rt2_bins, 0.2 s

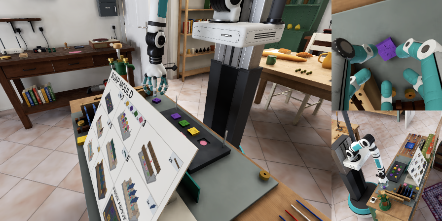R 429 -40 77, 2 -4 -100, 92 39 1, 52, tips 0 -34 147, 32 -10 147, 20 28 147, -20 28 146, -32 -10 146. Base. Camera 782 674 441, -43 -74 -52, -86 50 0

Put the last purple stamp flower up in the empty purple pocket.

0 128 129 127 134 130 121 171 128 128 128 128 128 128 128 128 128 128 128 128 128 128 128 128 128 128
